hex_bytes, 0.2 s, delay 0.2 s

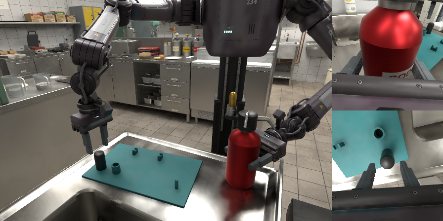R -227 344 560, 0 100 0, -59 0 -81, 48. L 203 353 497, -89 17 -43, -43 0 90, 84. Base. Camera 1299, -1 38 93, 100 3 0

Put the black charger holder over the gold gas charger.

7F68009057F77E97FF8FA800800800800800800742800800800
